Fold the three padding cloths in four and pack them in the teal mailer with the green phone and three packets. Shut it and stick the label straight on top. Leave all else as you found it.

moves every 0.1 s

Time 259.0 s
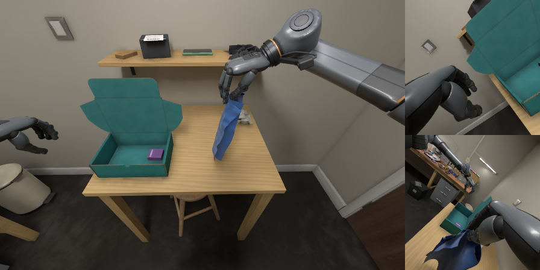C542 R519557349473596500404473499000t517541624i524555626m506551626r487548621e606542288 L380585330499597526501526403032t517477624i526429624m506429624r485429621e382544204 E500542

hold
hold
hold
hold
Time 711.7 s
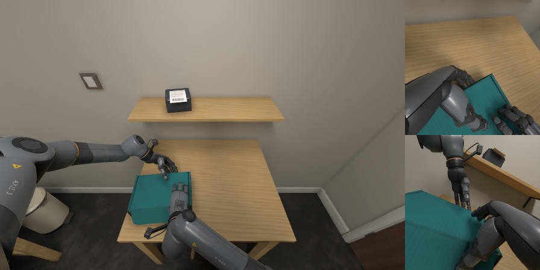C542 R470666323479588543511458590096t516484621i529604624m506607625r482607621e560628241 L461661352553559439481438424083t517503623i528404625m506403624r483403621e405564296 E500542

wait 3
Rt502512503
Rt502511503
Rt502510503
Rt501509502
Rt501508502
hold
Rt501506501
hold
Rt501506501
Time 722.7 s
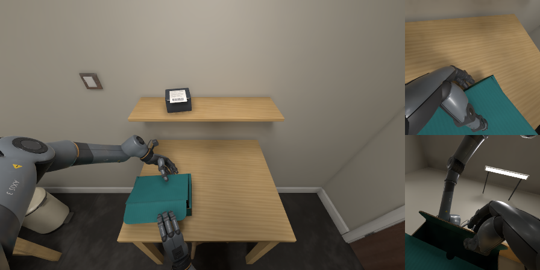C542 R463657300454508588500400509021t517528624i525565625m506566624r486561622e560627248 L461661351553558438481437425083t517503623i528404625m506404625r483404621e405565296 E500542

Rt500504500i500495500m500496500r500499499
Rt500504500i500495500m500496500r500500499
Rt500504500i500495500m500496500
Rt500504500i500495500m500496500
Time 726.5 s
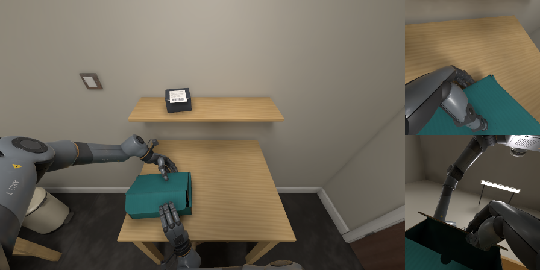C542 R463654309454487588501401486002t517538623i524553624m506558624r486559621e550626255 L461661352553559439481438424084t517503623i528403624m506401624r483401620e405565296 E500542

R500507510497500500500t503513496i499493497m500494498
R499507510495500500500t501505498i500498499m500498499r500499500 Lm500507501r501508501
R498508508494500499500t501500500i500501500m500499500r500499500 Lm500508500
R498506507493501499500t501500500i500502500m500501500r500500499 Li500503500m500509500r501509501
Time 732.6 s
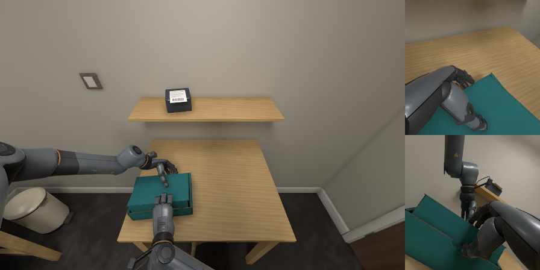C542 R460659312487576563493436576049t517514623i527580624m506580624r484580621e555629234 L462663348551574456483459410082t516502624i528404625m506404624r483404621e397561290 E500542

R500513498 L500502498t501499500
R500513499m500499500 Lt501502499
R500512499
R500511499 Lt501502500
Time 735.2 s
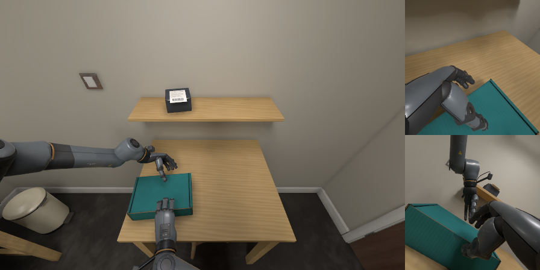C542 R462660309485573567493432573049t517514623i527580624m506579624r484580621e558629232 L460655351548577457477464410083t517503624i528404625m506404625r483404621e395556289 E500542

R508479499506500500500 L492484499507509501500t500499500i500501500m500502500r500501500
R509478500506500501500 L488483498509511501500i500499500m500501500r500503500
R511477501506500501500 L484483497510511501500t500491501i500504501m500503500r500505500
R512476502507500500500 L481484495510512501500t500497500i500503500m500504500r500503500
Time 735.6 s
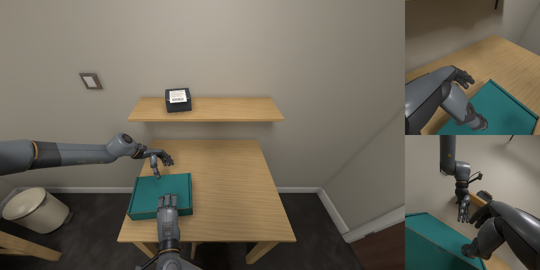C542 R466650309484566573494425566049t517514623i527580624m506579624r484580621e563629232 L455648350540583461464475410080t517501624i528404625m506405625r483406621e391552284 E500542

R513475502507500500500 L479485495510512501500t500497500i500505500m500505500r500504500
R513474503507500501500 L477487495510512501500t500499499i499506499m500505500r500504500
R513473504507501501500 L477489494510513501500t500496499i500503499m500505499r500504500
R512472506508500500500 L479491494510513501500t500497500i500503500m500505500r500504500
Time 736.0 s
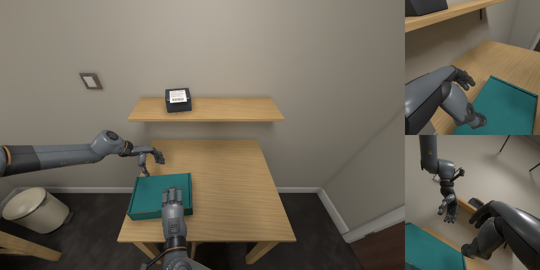C542 R471638310484558580495419558049t517514623i527580624m506579624r484580621e569628232 L445642348532589468448488416068t517496624i527412625m506411625r484411621e385551276 E500542

R511471508509500500500e513497509 L480493494510512501500t500496500i500505500m500505500r500504500
R511470512509499501500 L481494493509511501500t500495500m500505500r500505500
R511468517509499501500 L481495492509511501500t500494500i499506500m500505500r500505500
R511467523509499501500 L481496492509511502500i500505500m500505500r500505500
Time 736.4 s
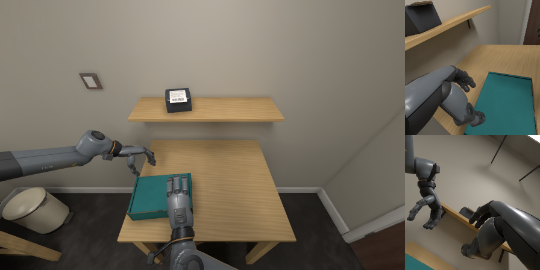C542 R476625316482547586494412547049t517514623i527580624m506579624r484580621e574627237 L436639346526594476434499425057t517491624i527417625m506417624r484416621e381551269 E500542

R511466528509498501500 L481496492509511502500t500494500i500505500m500505500r500505500
R511467533509498500500 L483496492509511501500t500496500i500505500m500505500r500505500
R510468536509498500500 L483497492509511501500t500495500i500505500m500505500r500505500
R508471537509499501500 L485498493509510501500t500491500i500505500m500505500r500505500
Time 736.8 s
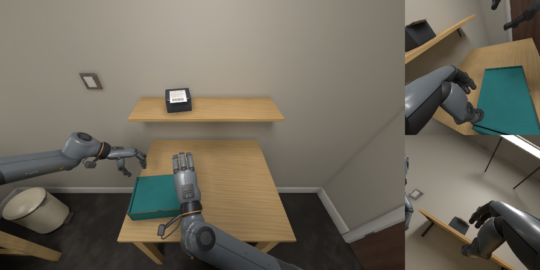C542 R480610330479535591494406535049t517514623i527580624m506579624r484580621e577625246 L428638342520597486422507438046t517485624i526423625m506424624r485422621e378550263 E500542

R506473538508499501500e501493529 L486498494508510501500t500494500i499506500m500505500r500505500
R503476538508499501500 L487499494507510501500t500495500i499506500m500505500r500505500
R502479538508500501500 L489500496507509501500t500495500i499506500m500505500r500506500
R499483538508501501500 L491501497506507501500i499506500m500505500r500506500
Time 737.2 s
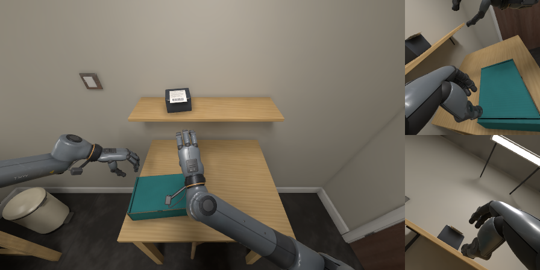C542 R482599347478523595495403523049t517514623i527580624m506579624r484580621e576622258 L423637340518598495414513451032t517478624i526430625m506430624r485429621e377550260 E500542

R496484540508502501500 L492501497506506501500t500494500i499506500m500505500r501506500
R494486541508502501500 L493501497505506500500i499506500m500505500r501506500
R492489541507502501500 L494501498504505500500t500494500i499506500m500505500r501506500
R492491539506502501500e480488529 L495502499504505500500i499506500m500505500r501506500
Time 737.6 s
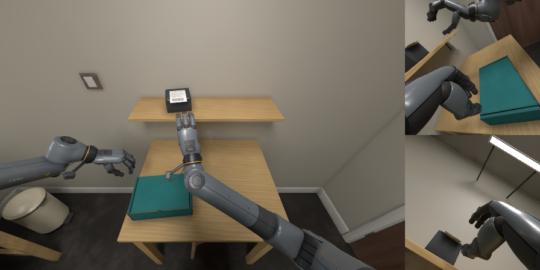C542 R480592366481512597497401511049t517514623i527580624m506579624r484580621e568618270 L420638339517599502410516460019t517472624i525438625m506436625r486436621e376551258 E500542

R492492537505502502500e480486528 L497502499504504501500t500495500i499506500m500505500r501506500
R493493533505502501500 L498502498503504501500t499495500i499507500m500505500r501506500
R493494527504501501500 L497501498502503500500t499495500i499507500m500505500r501506500
R496497516502501501500 L498501499501502500500t500494500m500505500r501506499
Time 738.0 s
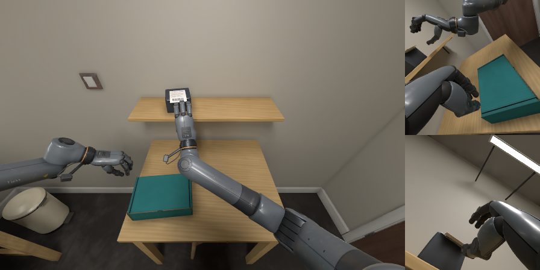C542 R476589380483504598499400504049t517514623i527580624m506579624r484580621e559613280 L418638339516598505407517466006t517466624i524445626m506442625r487444621e376551257 E500542

Lt500494500i500504499m500505500r500505499
Lt500494500i500502499m500505500
Lt500497499i500502499m500501500r500501500
Lt501489496i500506497m500503498
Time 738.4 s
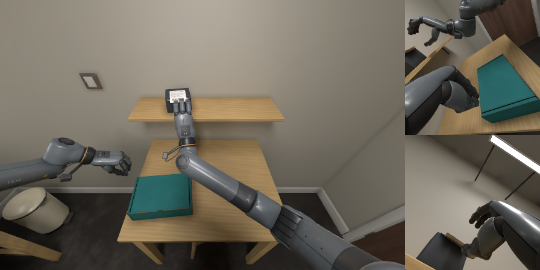C542 R476589382484503599500400503049t517514623i527580624m506579624r484580621e558612281 L418639339516599506407517467000t517461624i524448625m506447625r487448621e376551258 E500542

Lt503480492i499512495m500505497
R499500504t500501500r500498500 Lt503476490i499514494m500507497
R498499512t500505500i500497500m500499500 Lt502486495i499509497m500503499
R496499519t500502500i500499500 Lt501496498i500504498m500501500
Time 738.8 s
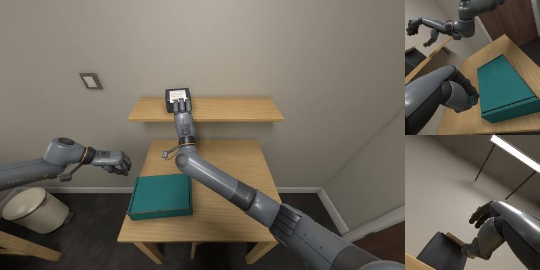C542 R476589384484503599500400503048t517515623i526579624m506579624r485578621e557611282 L418639339516599506407517467000t516456622i524449625m506449624r487448621e376551258 E500542

R495500523t500504500i500495500m500496500r500496500 Lt501501499i500501499m500499500
R495500524t500504500m500496500r500495500 Lt501500499
R496500522i500496500m500496500r500495500
R496499518t500504500i500496500m500496500r500495500
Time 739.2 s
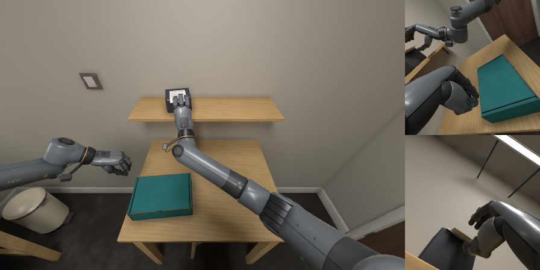C542 R473589394484503599500400503039t517520623i526575624m506575624r485574621e551606288 L418639339516599506407517467000t516459622i524448624m506448624r487448621e376551257 E500542

R498499514t500503500i500496500m500496500r500496500
R498499511t500504500i500496500m500496500r500495500
R499500508t500504500i500496500m500496500
R500500504t500504500i500496500m500496500r500497500
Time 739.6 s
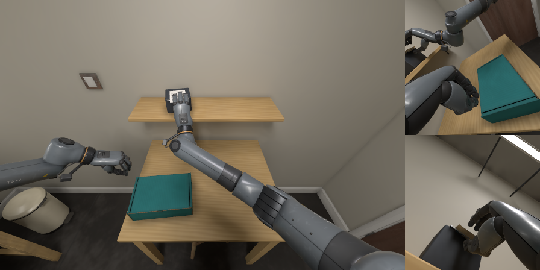C542 R472589400484503599500400503030t517524624i526570624m506570624r486568621e547602291 L418639339516599506407517467000t516459622i524448624m506448624r487448621e376551258 E500542

R500500501t500502500i500499500m500500501
Rt501509498i500496499m500498500
Rt500501500i500500501m500500501 Li500502500
Rt500506498i500496499m500497499
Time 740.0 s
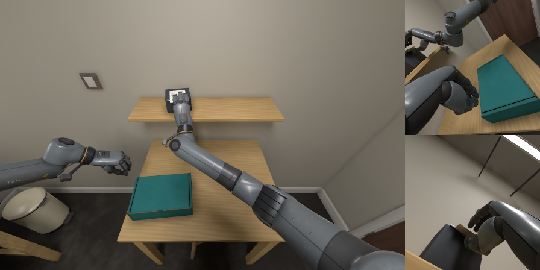C542 R472589400484503599500400503021t517530623i525566624m506568625r486567621e547602291 L418639339516599506407517467000t516459622i524448625m506448624r487448621e376551258 E500542

Rt499500501i500498501m500496500r500495500 Lt501498500
Rt500502501i500495500m500495500
Rm500496500r500494500 Li500502499
Rt500503500i499495500m500495500r500494500
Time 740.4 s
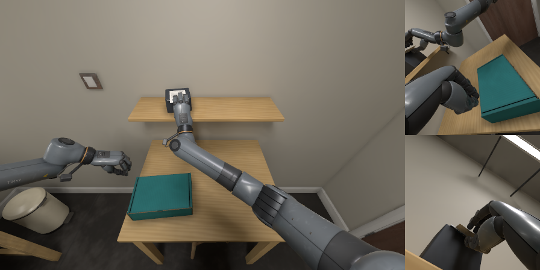C542 R472589400484503599500400503016t517531624i525563625m506564625r486562621e547602291 L418639339516599506407517467000t516459623i524448625m506448624r487448621e376551258 E500542

Rt500505500i500495500m500495500r500494500
Ri500495500m500495500r501494500
Rt500504500i499494500m500495500r501494500
Rt500504500i499494500m500495500
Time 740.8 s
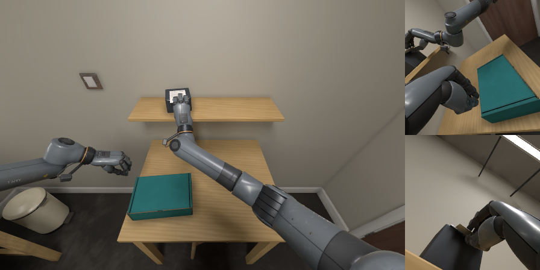C542 R472589400484503599500400503005t517536624i524557625m506557625r487554621e547602291 L418639339516599506407517467000t516459623i524448625m506448624r487448621e376551258 E500542

Rt500505500i499494500m500495500
Rt500505500m500495500
Rt500501499m500499499r500498499
Rt501506498i500495498m500499499
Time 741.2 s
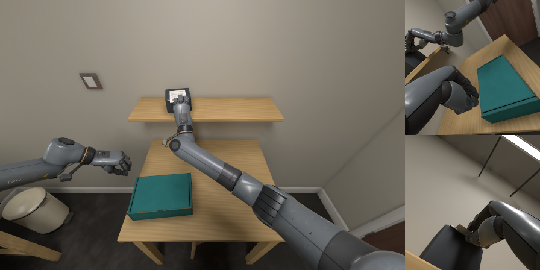C542 R472589400484503599500400503000t517538624i524553626m506553625r487553622e547602291 L418639339516599506407517467000t516459623i524448625m506448624r487448621e376551258 E500542

Rt501512496i499493497m500498498r500497499
Rt501514495i499493497
hold
Ri499491497m500496499
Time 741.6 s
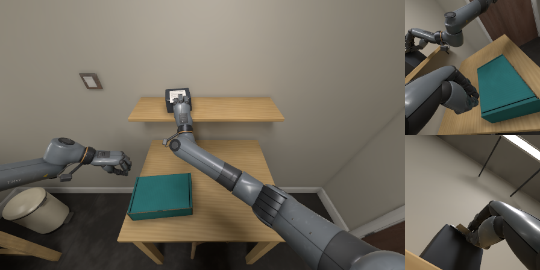C542 R472589400484503599500400503000t517539623i524552625m506553624r487552621e547602291 L418639339516599506407517467000t516459623i524448625m506448624r487448621e376551258 E500542

Rr500497499
Rt502512496
R501499498
R501499496
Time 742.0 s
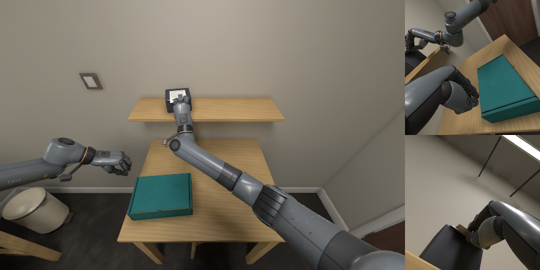C542 R472588400484503599500400503000t517539623i524551625m506552625r487552621e547602291 L418639339516599506407517467000t516459623i524448625m506448624r487448621e376551258 E500542

R501498493e507502499
R502497490
R502495486
R502494485t501515495
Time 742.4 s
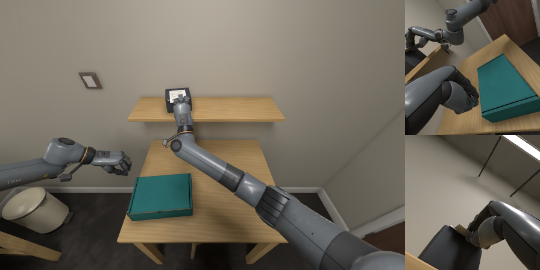C542 R473588397484504599500400504000t517539624i524551625m506552625r487551621e550603289 L418639339516599505407517467000t516459623i524448625m506448624r487448621e376551256 E500542

hold
R502498498 Lt501497499i500503499
hold
hold
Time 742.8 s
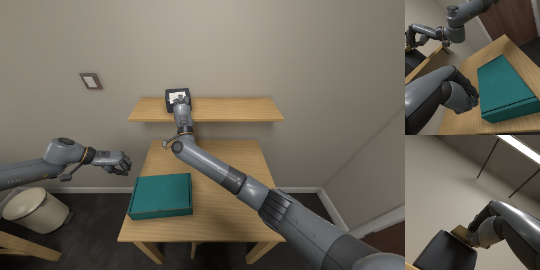C542 R473587395484504599500400504000t516540624i524551625m506553625r487550621e551605289 L418639339516599506407517467000t516459623i524448625m506448624r487448621e376551258 E500542

Li500502499
hold
R499499499 L500499499t501498499
hold
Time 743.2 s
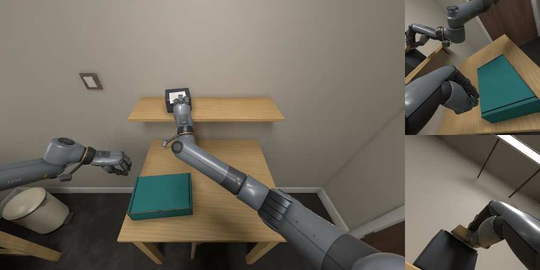C542 R473587395484503599500400503000t516540624i524551625m506553625r487550621e550604289 L418638339516599506407517467000t516459623i524448625m506448624r487448621e376551258 E500542

R499500500 Lm500501500
R501500500 L501500500
hold
R501499499
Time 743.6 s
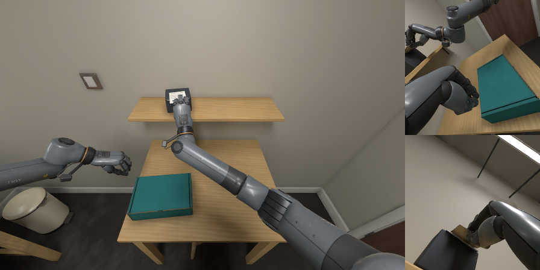C542 R473587395484504599500400504000t516540624i524551625m506553625r487550621e551605289 L418639339516599506407517467000t516459622i524448624m506448624r487448621e376551257 E500542

R501497494
R502495488t503513496m500495498r500499500
R503493483
R504493479
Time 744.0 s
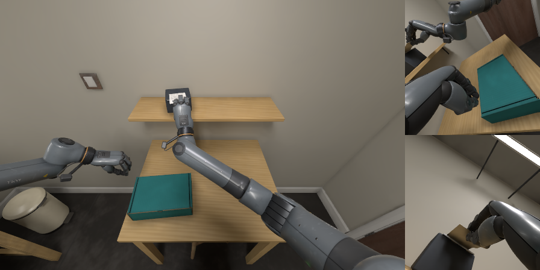C542 R474585391484504599500400504000t517539624i524551625m506552625r487549621e553607286 L418639339516599506407517467000t516459622i524448624m506448624r487448621e376551257 E500542

R504493475
R503494472e514511487 L500500500
R501497469e515509488
R500500466e515508488
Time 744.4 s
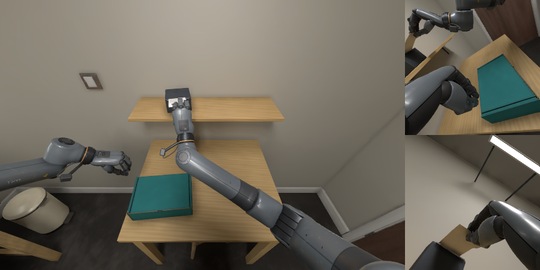C542 R475583379484504599500400504000t517539624i524551625m506552625r487549621e559612281 L418639339516599506407517467000t516459622i524448624m506448624r487448621e376551258 E500542

R499504464499501499500e512511484
R498508462498501499500e509513480
R497511460498501500500e506513478 Lt501497500i500503499
R496513461498501500500e505512478
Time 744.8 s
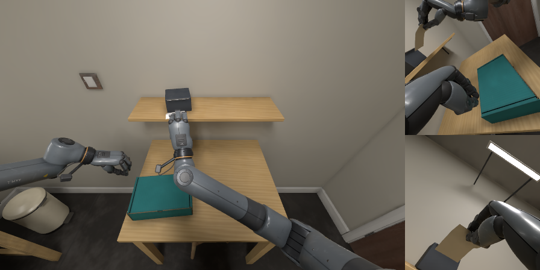C542 R474586362485506599499400506000t517539624i524551625m506552625r487549621e564617273 L418639339516599506407517467000t516459623i524448624m506448624r487448621e376551258 E500542

R495515463497501500500e503511480
R493518466497501500500
R490522468497501500500e498507487 Lt501498499
R487526470497501499500e495505490
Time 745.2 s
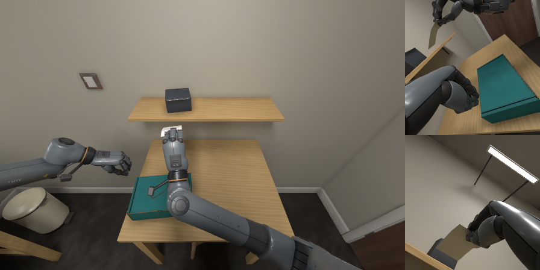C542 R471594346486511598499401511000t517539624i524551625m506552625r487549621e564621265 L418639339516599506407517467000t516459623i524448625m506448624r487448621e376551258 E500542

R485529472497502499500e491506489 Li500502499
R483531474496502500500
R483530476496501500500
R485530478497501499500 Li500502500
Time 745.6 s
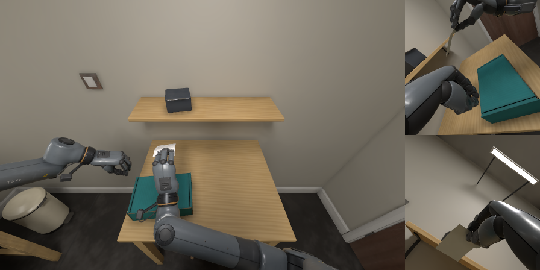C542 R465607335488516598498401516000t517539624i524551625m506552625r487549621e559624259 L418639339516599506407517467000t516459623i524448624m506448624r487448621e376551258 E500542

R487529481497501499500
R488527483497501500500
R488525485497501500500e487501494 Li500503499
R489525487497501500500t502514495m500495497r500499500
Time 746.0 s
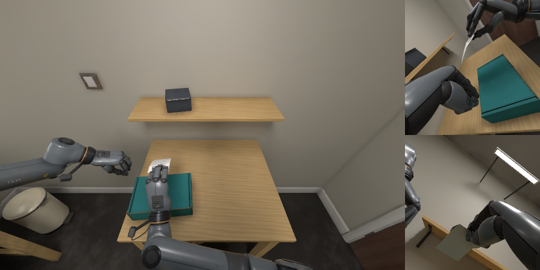C542 R460618327490520598498402520000t517539624i524551625m506552625r487549621e554626255 L418638339516599506407517467000t516459623i524448625m506448624r487448621e376551258 E500542

R491522490498501500500 Lt501497500
R492520491498501500500
R493516493498501500500 Lt501497499
R495513494
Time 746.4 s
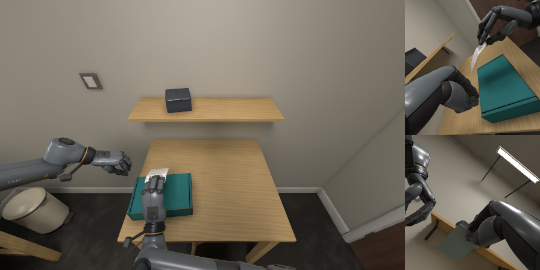C542 R456628323492523597498403523000t517540624i524551625m506552625r487548621e549626252 L418639339516599506407517467000t516459623i524448625m506448624r487448621e376551258 E500542

R497508497
hold
R500500500499500500500
Li500502499
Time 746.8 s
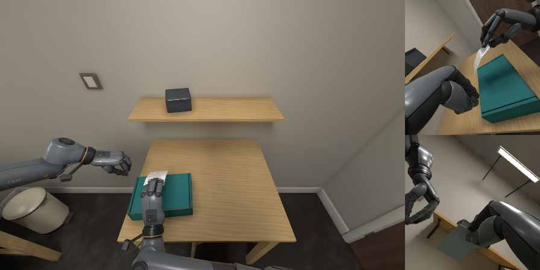C542 R455630322492524597498403524000t517540624i524551625m506552625r487548621e547626251 L418639339516599506407517467000t516459623i524448625m506448624r487448621e376551258 E500542

hold
R500501500 L500499500
R500505500e500505502 Le500502498
R500509500e501510502 L500499500e499505496
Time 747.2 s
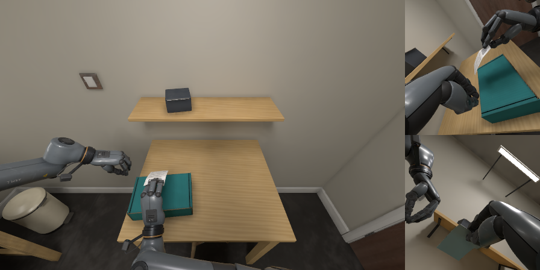C542 R455631322492524597498403524000t517540624i524551625m506552625r487548621e547626252 L418638339516599506407517467000t516459623i524448625m506448624r487448621e376551258 E500542

R501512500e501514501 Le499507495
R501515500e500516500 Le499507495
R500517500e500518500 Le499509495
R500518500e500520500 Le499510494
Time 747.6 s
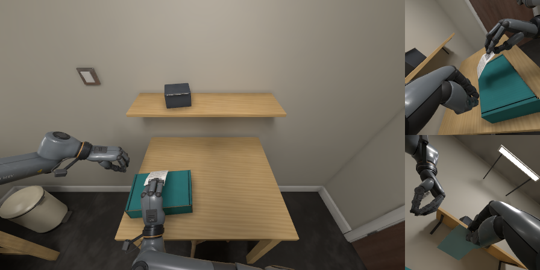C542 R455630322492524597498403524000t517540624i524551625m506552625r487548621e548626252 L418631339516599506407517467000t516459623i524448625m506448624r487448621e376548256 E500542

R500519500e500520500 L500499500e499511494
R500519500e500519500 Le500511494
R500517500e500518500 Le500510495
R500515500e500516500 Le500509496
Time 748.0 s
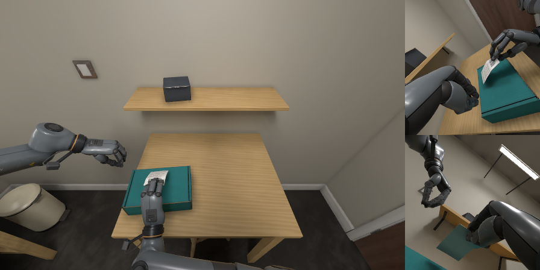C542 R455630322492524597498403524000t517540624i524551625m506552625r487548621e548626252 L418622339516599506407517467000t516459623i524448625m506448624r487448621e375544253 E500542

R501512500e500512500 L500500500e500508497
R501508500e500508500 L501501500e500506498
R500505499e500505500 Le500503499
hold
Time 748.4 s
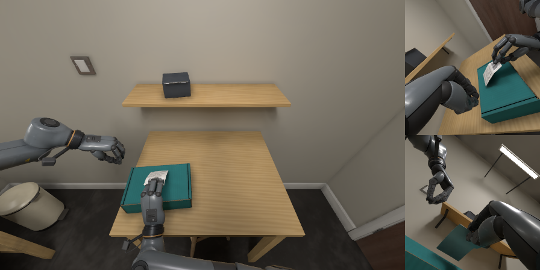C542 R455630322492524597498403524000t517540624i524551625m506552625r487548621e548626252 L418619339516599506407517467000t516459623i524448625m506448624r487448621e375542252 E500542

R500500500
hold
hold
R500500502 L504501500500500501500t500498499
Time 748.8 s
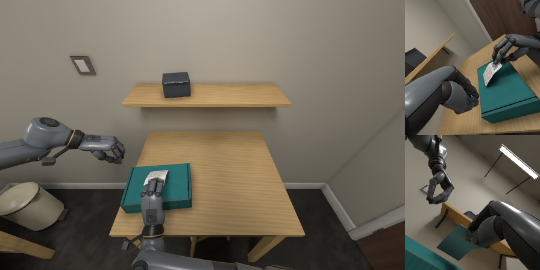C542 R455630322492524597498403524000t517540624i524551625m506552625r487548621e548626252 L418618339516599506407517467000t516459623i524448625m506448624r487448621e376542252 E500542

R499500504 L508502501500501502500t500504501i500496501m500495501r500495501
R499501505 L511502502499502503500t500514501i501486502m500487501r499486501
R499502506 L513503502499502504500t500520501i502480500m500483500r498481501
R500504506 L515505502498502505500t501517500m500488499r499487500
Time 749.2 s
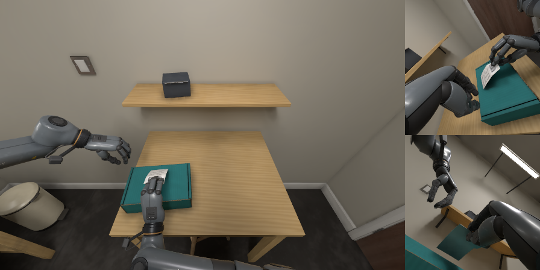C542 R454630324492524597498403524000t517540624i524551625m506552625r487548621e547626253 L422619340513599505406514469010t516467624i525440626m506440625r486440622e376543255 E500542

R500504505 L516506502498502505500i501490499m500490500r499492499
R500505503 L517506502499503505500r500495499
R500506501 L518507502498503506500t500501500
R500506500e499498504 L519509502498503506500m500498500r500498500
